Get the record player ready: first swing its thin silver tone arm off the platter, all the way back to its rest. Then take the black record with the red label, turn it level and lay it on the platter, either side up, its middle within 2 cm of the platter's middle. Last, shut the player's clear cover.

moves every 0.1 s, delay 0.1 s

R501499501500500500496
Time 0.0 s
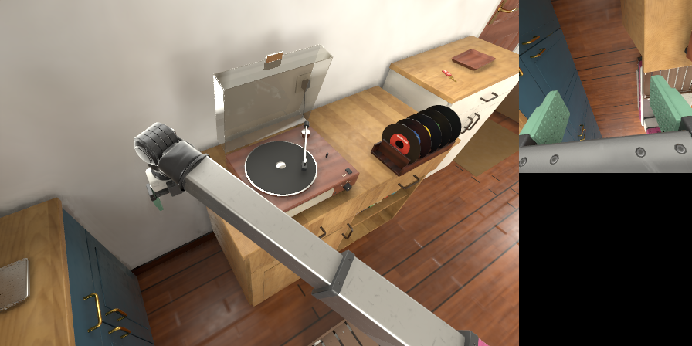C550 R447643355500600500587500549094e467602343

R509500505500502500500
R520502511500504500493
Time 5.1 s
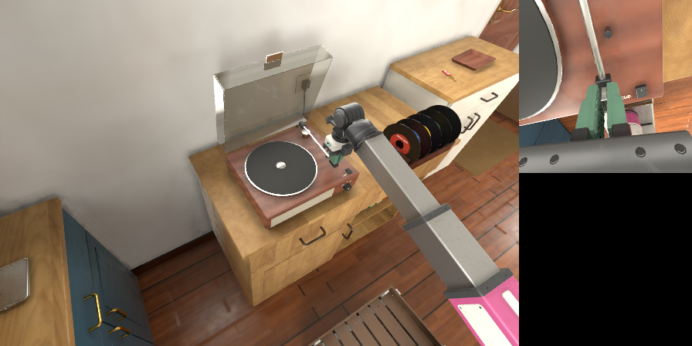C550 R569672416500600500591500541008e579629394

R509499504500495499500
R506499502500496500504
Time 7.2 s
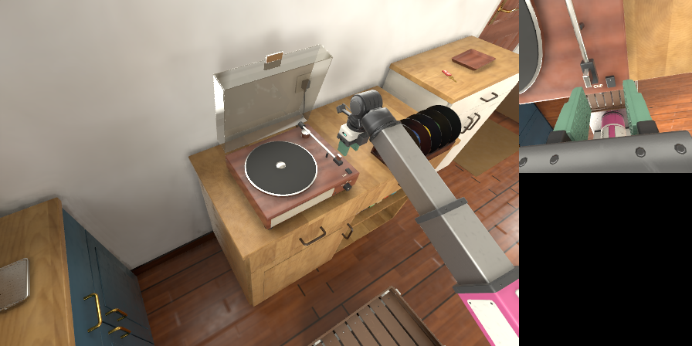C550 R580661419498600504587500549040e589621395

R554489506508500504506
R555491506508500504500
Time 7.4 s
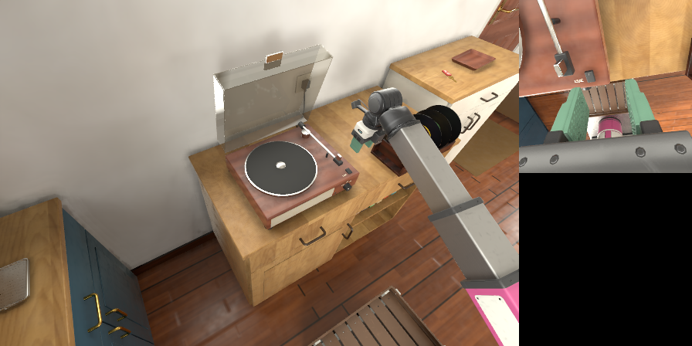C550 R591658420494599510587500549046e600618393

R554492506508500504500
R555493506508500504500
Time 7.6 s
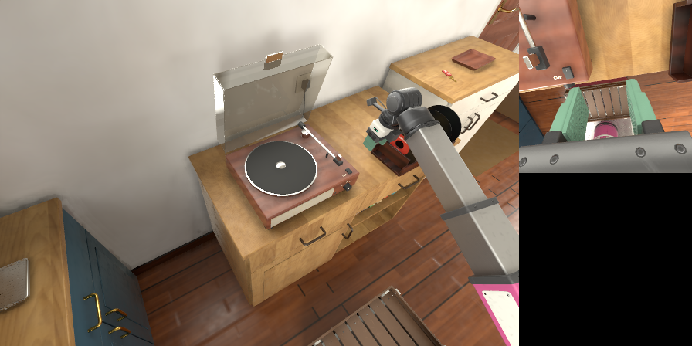C550 R602657421491598515587500549046e611617391

R554494507508500504500
R554495507508500504500
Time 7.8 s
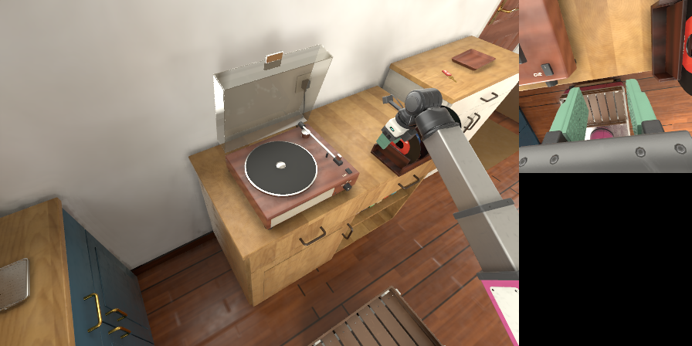C550 R614656422488597521587500549046e622617390

R554495506508501504500
R554495506508501504500
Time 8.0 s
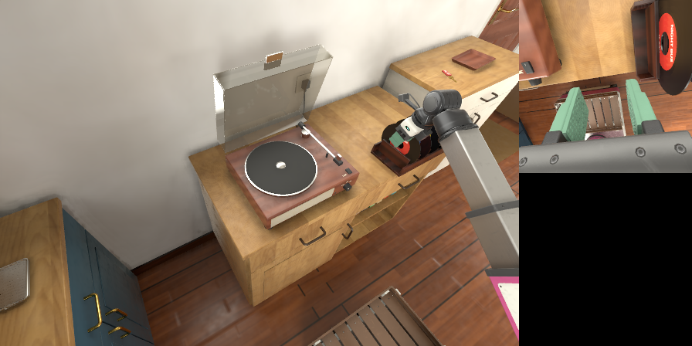C550 R625655424485595526587500549046e634617388

R552494506508500504500
R542495505507500503500
